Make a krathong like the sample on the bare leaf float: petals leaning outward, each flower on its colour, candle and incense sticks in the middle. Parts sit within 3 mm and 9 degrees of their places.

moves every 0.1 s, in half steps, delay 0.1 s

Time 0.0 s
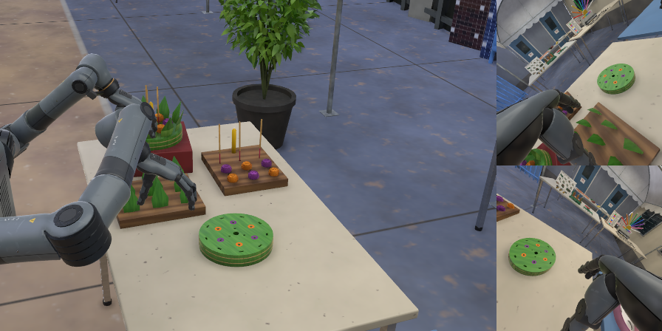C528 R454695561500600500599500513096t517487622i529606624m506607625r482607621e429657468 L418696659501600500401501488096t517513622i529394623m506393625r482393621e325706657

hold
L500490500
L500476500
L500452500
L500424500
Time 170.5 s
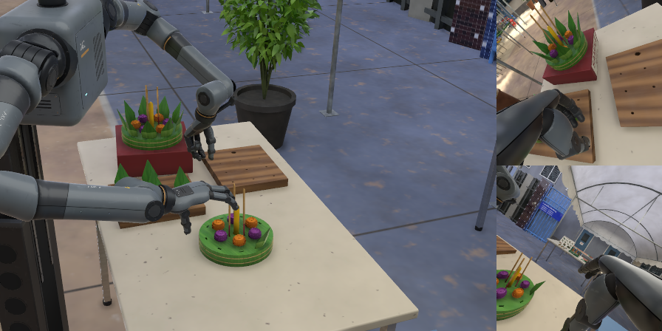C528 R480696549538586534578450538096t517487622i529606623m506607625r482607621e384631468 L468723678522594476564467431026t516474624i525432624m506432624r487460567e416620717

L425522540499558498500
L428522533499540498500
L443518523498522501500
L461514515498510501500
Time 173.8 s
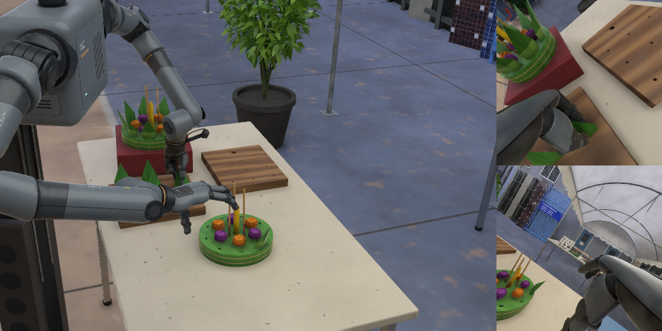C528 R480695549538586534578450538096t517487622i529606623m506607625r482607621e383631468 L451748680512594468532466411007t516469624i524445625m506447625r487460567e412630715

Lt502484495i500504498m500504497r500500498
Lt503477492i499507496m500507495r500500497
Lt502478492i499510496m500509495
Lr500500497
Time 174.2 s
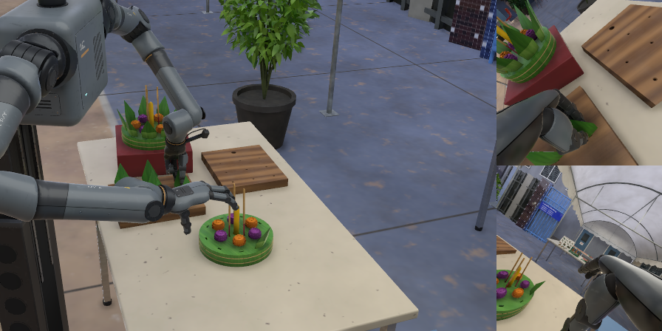C528 R480696549538586534578450538096t517487622i529606623m506607625r482607621e383631468 L451748680512594468532466411003t517465623i524445624m506447624r487459564e412630715

Lr500500497
Lt503480493
Lr500500497
hold
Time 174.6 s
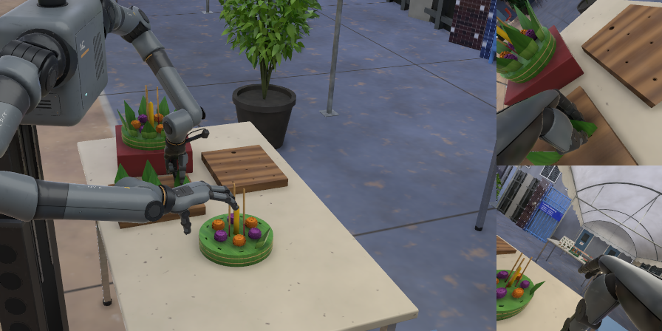C528 R480695549538586534578450538096t517487622i529606623m506607625r482607621e383631468 L451748680512594468532466411003t516465623i524445625m506447624r487459561e412630715

L500498500
L501486502i499511496r500499497
L501474504
L500458503
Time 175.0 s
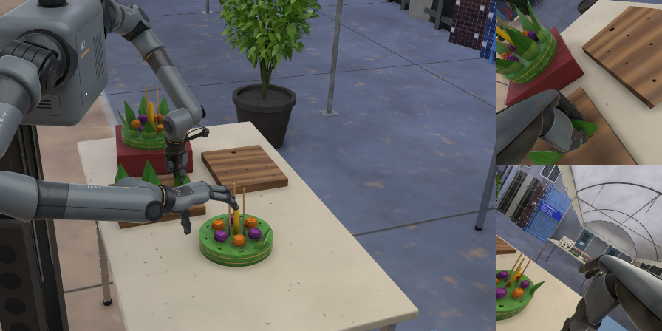C528 R480696549538586534578450538096t517487622i529606623m506607625r482607621e383631468 L451745681512594469532466411003t517465623i524444625m506447624r487459557e412628716

L501448502
L516442499501506502500r500499499
L533442492501512502500
L558450479500528500500
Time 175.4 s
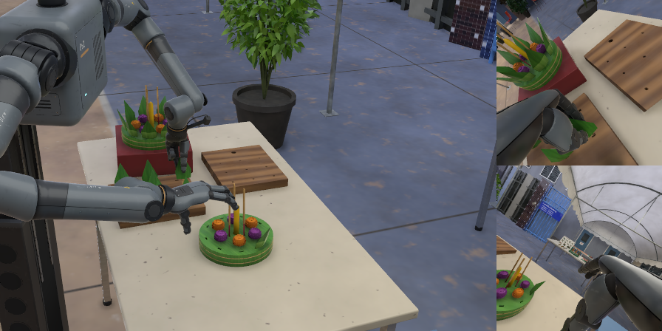C528 R480695549539586534578450538096t517487622i529606623m506607625r482607621e383631468 L454733680511594469528467410003t517465623i524444625m506447624r486458556e412620718

L580462464500544500500
L592474453502558499500
L596482445502568499500
L596488438502572499500
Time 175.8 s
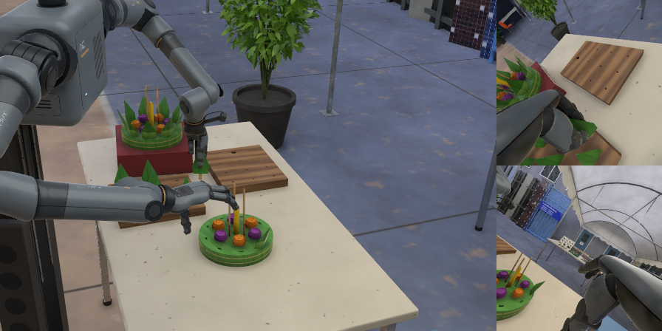C528 R480695549539586534578450538096t517487622i529606623m506607625r482607621e383631468 L473726670497595468490468406003t517465623i524444625m506447624r486457556e421623715

L591494434503572498500
L588498431502572496500
L586500428500572497500
L581502424500574497500
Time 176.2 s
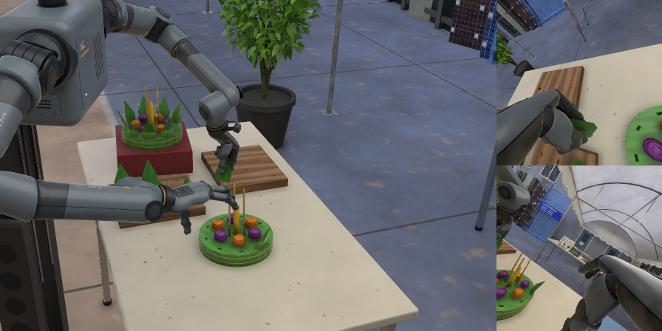C528 R480695549539586534578450538096t517487622i529606623m506607625r482607621e383631469 L491726656482595475442469424003t517465623i524444625m506447624r486457556e433630708

L579504421500574497500
L575508418499572496500
L573510415499572496500
L569510413499570496500
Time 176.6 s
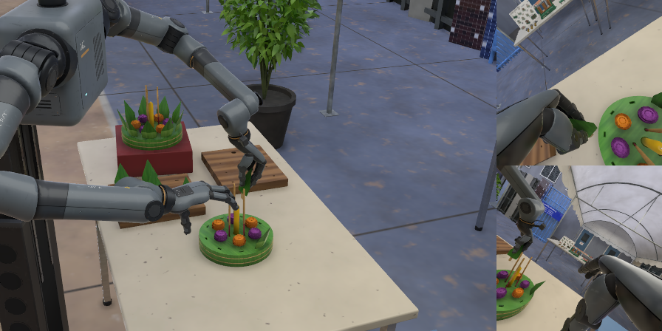C528 R480695549538586534578450538096t517487622i529606623m506607625r482607621e383631469 L508727638473596488411471466003t517465623i524444625m506447624r486457556e445635697

L565512411498568497500
L557516414498556497500
L548518418498540497500
L535520434499524498500
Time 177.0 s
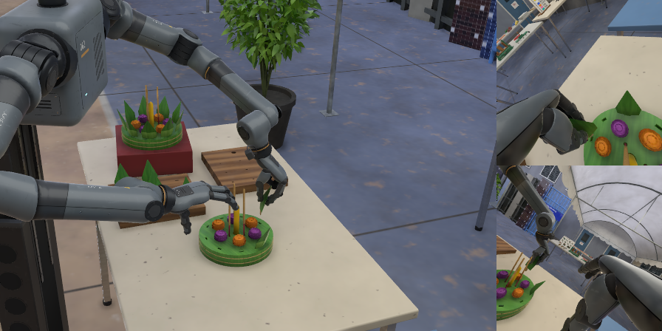C528 R480696549538586534578450538096t517487622i529606623m506607625r482607621e383631469 L520730620472596499404472506003t517465623i524444625m506447624r486457556e456639681

L520526459499510498500
L509528481
L501528494
L498518501
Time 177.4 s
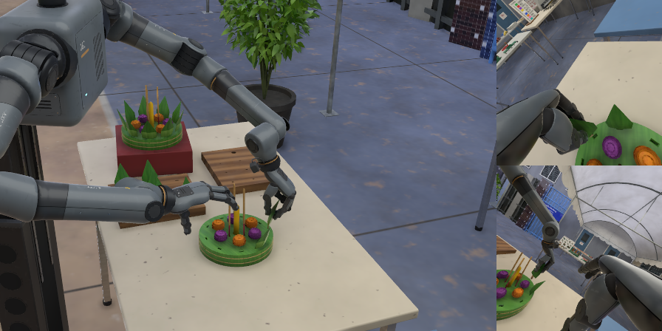C528 R480696549538586534578450538096t517487622i529606623m506607625r482607621e383631469 L523736614472596500405472511003t517465623i524444625m506447624r486457556e458642674

hold
hold
hold
L500502500
L498506501497498500500
